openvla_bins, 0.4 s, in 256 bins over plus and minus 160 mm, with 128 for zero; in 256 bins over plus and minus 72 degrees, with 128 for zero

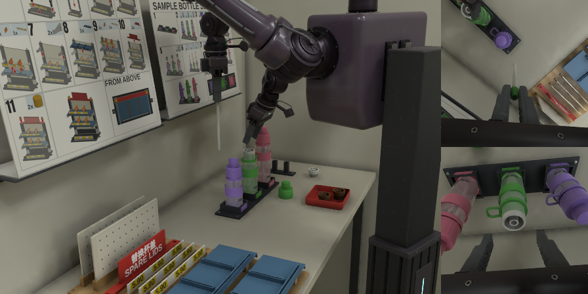R 103 -32 1558, -34 83 44, -46 26 -85, 62. L -10 -148 1360, 2 96 28, 19 27 -94, 11. Base. Camera 632, -3 -96 -28

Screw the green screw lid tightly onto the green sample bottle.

173 126 129 125 107 114 144 153 124 169 128 130 129 20 128 128 128
